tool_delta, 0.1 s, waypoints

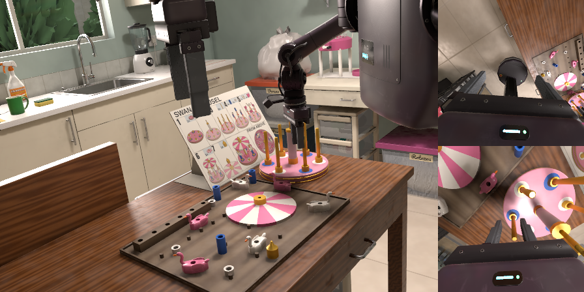R 200 453 1323, 0 100 0, -17 0 98, 40. L -51 107 541, 0 100 0, -26 0 96, 110. Base. Camera 586, -4 31 95, 99 13 0

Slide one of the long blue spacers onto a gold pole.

R579453480500500490500 L501500501499501502500 B500500500
